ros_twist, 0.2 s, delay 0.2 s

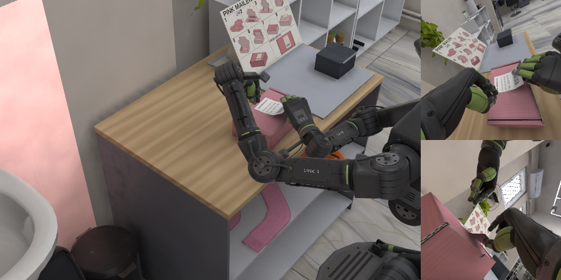R 498 40 109, 73 -54 -42, 50 0 87, 10, tips 15 28 125, 15 63 125, 7 44 74, -10 41 66, -21 39 59. L 566 113 141, -13 -20 -97, -43 89 -13, 0, tips 15 -38 121, 24 -47 124, 5 -48 124, -10 -41 59, -21 -41 53. Base. Camera -291 1198 1175, 53 -54 -66, -72 -69 -1

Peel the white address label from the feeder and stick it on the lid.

right_twist: {linear: {x: 0.014, y: -0.015, z: -0.006}, angular: {x: 0.00, y: 0.00, z: 0.00}}
right_gripper: {position: 0.009}
right_thumb: {thumb_x: 0.003, thumb_y: 0.006, thumb_z: -0.002}
right_index: {index_x: 0.000, index_y: 0.000, index_z: 0.000}
right_middle: {middle_x: 0.000, middle_y: 0.000, middle_z: 0.000}
right_ring: {ring_x: 0.000, ring_y: 0.000, ring_z: 0.000}
right_little: {little_x: 0.000, little_y: 0.000, little_z: 0.000}
left_twist: {linear: {x: -0.010, y: -0.171, z: -0.087}, angular: {x: 0.00, y: 0.00, z: 0.02}}
left_gripper: {position: 0.000}
left_thumb: {thumb_x: -0.016, thumb_y: 0.068, thumb_z: 0.042}
left_index: {index_x: 0.012, index_y: -0.032, index_z: 0.023}
left_middle: {middle_x: 0.004, middle_y: -0.034, middle_z: 0.023}
left_ring: {ring_x: 0.001, ring_y: -0.004, ring_z: -0.008}
left_little: {little_x: -0.001, little_y: -0.002, little_z: -0.006}
cmd_vel: {linear: {x: 0.000, y: 0.000}, angular: {z: 0.00}}
